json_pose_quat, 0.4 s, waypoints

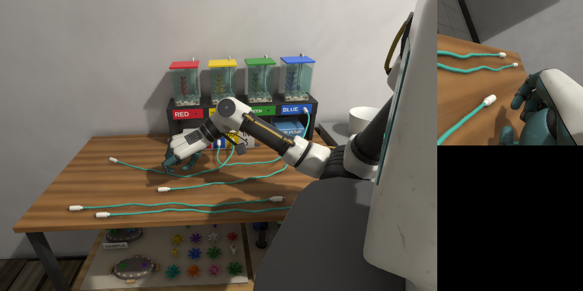R 537 -212 45, 47 9 -88, 35 90 27, 13, tips 17 27 106, 17 67 107, 6 44 74, -10 40 66, -22 39 59. Base. Camera 94 254 466, 47 -74 -48, -85 -52 -4
{"arm": {"position": [0.537, -0.212, 0.045], "rotation": [0.227, 0.206, 0.947, 0.095], "gripper": 0.013, "thumb": [0.017, 0.027, 0.106], "index": [0.017, 0.067, 0.107], "middle": [0.006, 0.044, 0.074], "ring": [-0.010, 0.040, 0.066], "little": [-0.022, 0.039, 0.059]}, "base": [0.000, 0.000, 0.000]}

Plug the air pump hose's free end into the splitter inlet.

{"arm": {"position": [0.546, -0.192, 0.045], "rotation": [0.284, -0.020, 0.952, 0.110], "middle": [0.006, 0.043, 0.074], "little": [-0.021, 0.039, 0.059]}}
